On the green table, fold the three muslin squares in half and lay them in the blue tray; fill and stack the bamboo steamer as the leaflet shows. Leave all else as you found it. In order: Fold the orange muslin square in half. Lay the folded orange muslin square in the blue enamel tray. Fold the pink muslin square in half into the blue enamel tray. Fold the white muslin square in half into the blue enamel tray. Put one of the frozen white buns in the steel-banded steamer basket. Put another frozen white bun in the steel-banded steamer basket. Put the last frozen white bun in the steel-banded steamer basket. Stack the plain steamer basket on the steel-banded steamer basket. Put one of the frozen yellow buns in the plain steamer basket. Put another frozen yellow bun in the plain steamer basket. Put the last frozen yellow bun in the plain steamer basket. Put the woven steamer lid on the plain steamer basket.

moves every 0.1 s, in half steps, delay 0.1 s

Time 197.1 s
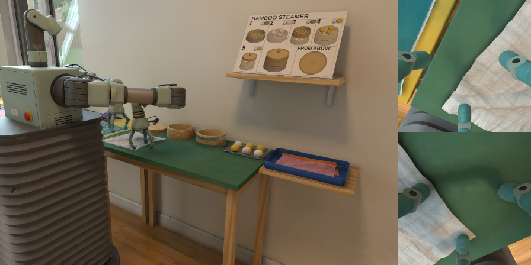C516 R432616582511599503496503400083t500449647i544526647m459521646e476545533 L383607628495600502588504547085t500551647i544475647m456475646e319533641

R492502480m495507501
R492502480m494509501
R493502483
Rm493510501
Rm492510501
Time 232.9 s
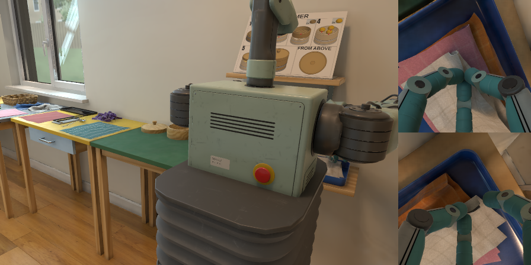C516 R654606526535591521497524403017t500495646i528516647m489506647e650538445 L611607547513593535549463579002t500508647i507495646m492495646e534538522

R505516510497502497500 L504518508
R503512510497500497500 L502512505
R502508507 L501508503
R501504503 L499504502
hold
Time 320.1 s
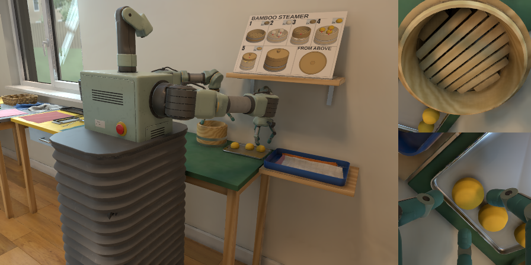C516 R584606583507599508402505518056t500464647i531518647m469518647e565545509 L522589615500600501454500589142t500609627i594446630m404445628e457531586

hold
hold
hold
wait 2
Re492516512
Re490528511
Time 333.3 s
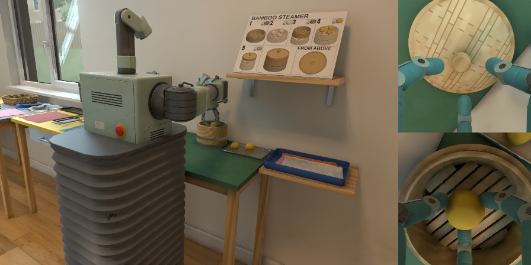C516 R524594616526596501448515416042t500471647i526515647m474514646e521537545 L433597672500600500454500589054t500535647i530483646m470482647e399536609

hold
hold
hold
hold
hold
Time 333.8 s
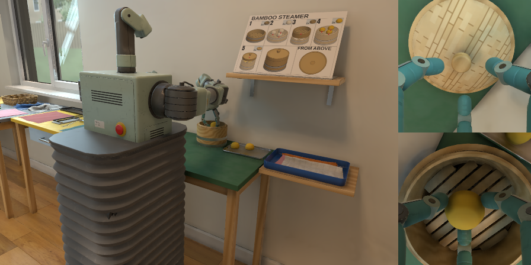C516 R524594616526596501448515416042t500471647i526515647m474514646e521541545 L433597672500600500454500589054t500535647i530483646m470482647e399536609

R497502497506500513500
R494508498513498524500e534516486
R490512503520498534500e552518478
R485514506523498537500e552524478
R484510509523498537500
R484508509523498537500
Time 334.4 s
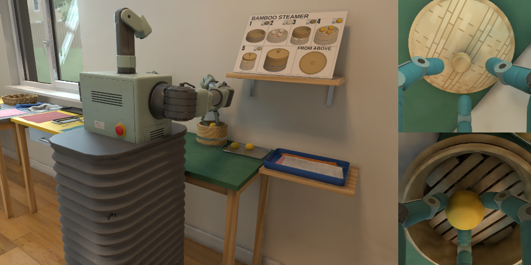C516 R522596617513599509447514416042t500471647i526515647m474514646e528543542 L433598672500600500454500589054t500535647i530483646m470482647e399536609

R489504509519498532500
R492504506514498526500
R495500502511498518500
R498500499506498513500
hold
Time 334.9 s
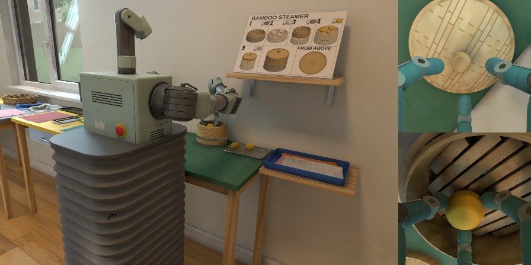C516 R519598620492598520445513417042t500471647i526515647m474514646e534549538 L433597672500600500454500589054t500535647i530483646m470482647e399536609

R499498497502500505500
hold
hold
hold
hold
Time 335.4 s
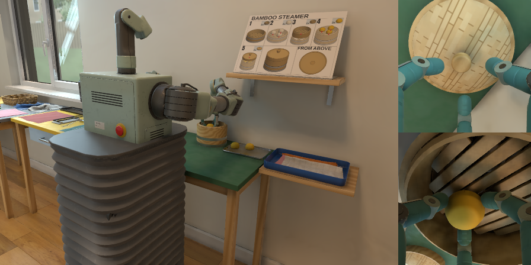C516 R519598620489597522445512417042t500471647i526515647m474514646e535550537 L433597672500600500454500589054t500535647i530483646m470482647e399536609

hold
R502498494
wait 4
R499496496t500502499i497498499m502499499
R499494496t500501500i499500500m501500500
Rt500499500i501501500m499501500
R501492496t500497500i503501500m497501500
Rt500496500i504502500m496502500
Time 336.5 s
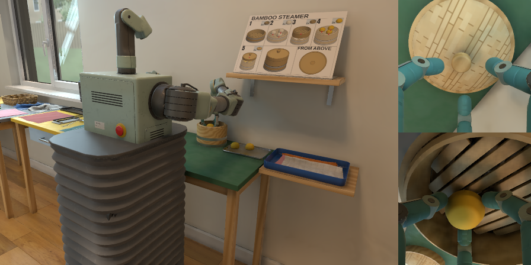C516 R519598620489597522445512417045t500470647i527516647m474515647e536550537 L433597672500600500454500589054t500535647i530483646m470482647e399536609

Rt500494500i506503500m495503500
R499496496i504502500
R499496496
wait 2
Ri491495500
Ri494497502
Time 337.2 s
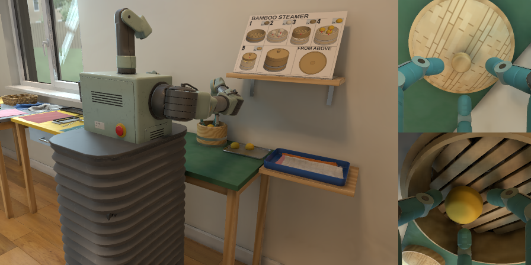C516 R519597620489597522445512417057t500463647i532518647m468518647e536550537 L433597672500600500454500589054t500535647i530483646m470482647e399536609

Ri494497502
Ri494497502
hold
Ri493496501
Ri492495499
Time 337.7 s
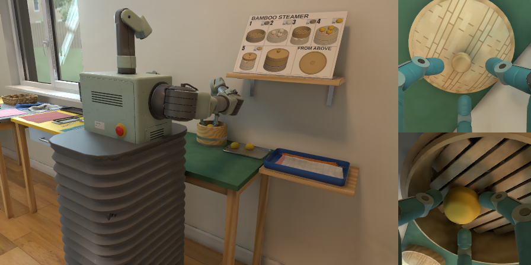C516 R519597620489597522445512417051t500463647i523513650m468518647e536550537 L433597672500600500454500589054t500535647i530483646m470482647e399536609

Ri491495498
Ri490494497
Ri491495497
hold
Ri496498499
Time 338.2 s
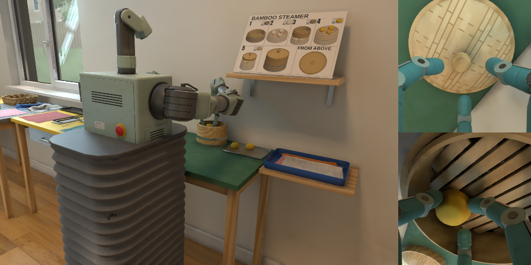C516 R519597620489597522445512417041t500463647i511506648m468518647e536550537 L433597672500600500454500589054t500535647i530483646m470482647e399536609

hold
hold
hold
R500494494496500494500t500501500i524514500m501500500
R501492490489500488500
R505488487484500478500
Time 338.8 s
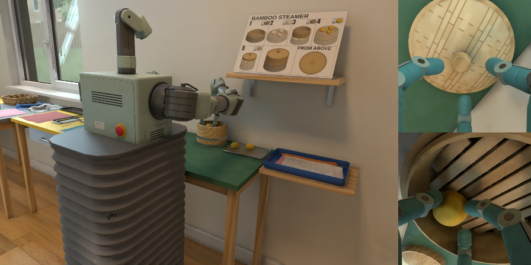C516 R519597620489597521445512417041t500463647i511507647m468518647e536550537 L433597672500600500454500589054t500535647i530483646m470482647e399536609

R505486485481502468500
R510480484479502461500
R510476482477504456500e435442535
R513470481477504456500
R513462481479504457500
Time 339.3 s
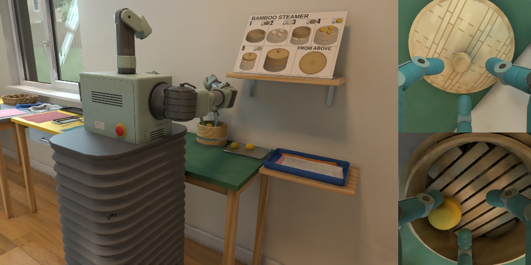C516 R521595617509599509447513416056t500464647i531518647m469518647e528542542 L433597672500600500454500589054t500535647i530483646m470482647e399536609

R512454479484502461500e444450521
R509448474489502464500e464450513
R503450459495502473500
R502458444496500480500
R502470427498500487500
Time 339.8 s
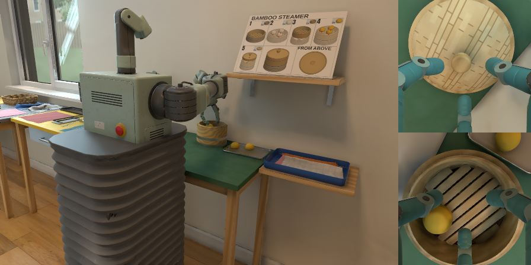C516 R524587614534594499449518416056t500464647i531518647m469518647e521531545 L433597672500600500454500589054t500535647i530483646m470482647e399536609

R503482417499500489500
R505490411503500491500
R510498410503500491500e568478456
R516510415504500493500e566486455
R527524422505500498500e566502455
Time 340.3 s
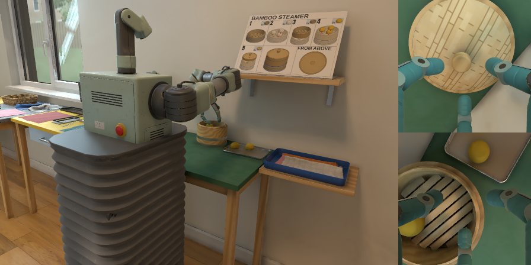C516 R525584599542591500451523416056t500464647i531518647m469518647e535525537 L433597672500600500454500589054t500535647i530483646m470482647e399536609

R536538432506498500500e569524452
R545546442508498503500
R552550448506498506500
R555550456505500510500
R561548464500500517500
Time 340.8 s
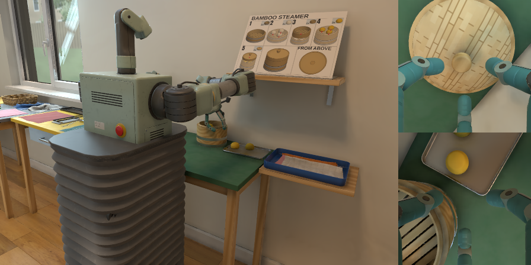C516 R532591587542590504452527416056t500464647i531518647m469518647e548528528 L433597672500600500454500589054t500535647i530483646m470482647e399536609

R567548472496500524500
R570548480494500530500
R570548486493500533500
R561548489493500533500
R549544493495500532500
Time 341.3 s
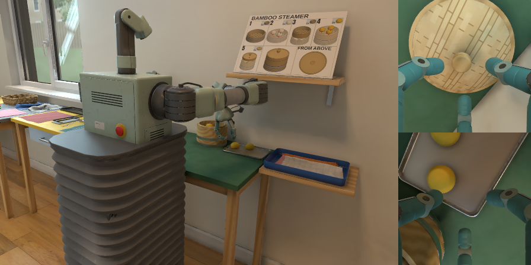C516 R544601582528596502449517416056t500464647i531518647m469518647e559536518 L433597672500600500454500589054t500535647i530483646m470482647e399536609

R535536495497502527500
R524528498500500519500
R516516497500500513500
R507508498500500506500
hold
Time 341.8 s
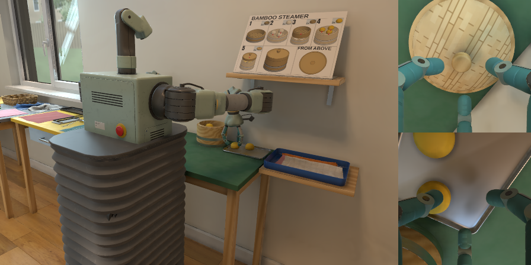C516 R550608581512599500447506416056t500464647i531518647m469518647e562543513 L433597672500600500454500589054t500535647i530483646m470482647e399536609

hold
R499498497
hold
hold
R501494503500492500500
R501492509500484500500
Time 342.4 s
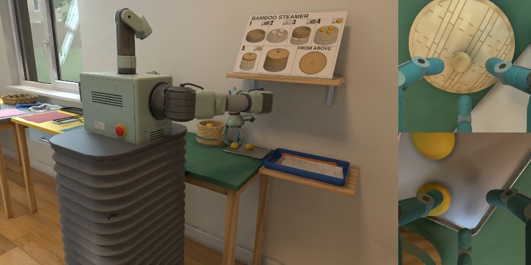C516 R551609582510599499446505416056t500464647i531518647m469518647e562544513 L433597672500600500454500589054t500535647i530483646m470482647e399536609

R502488518500472500500
R502488524500462500500
R503488528500456500500
R504490531500452500500
R504494533502452501500
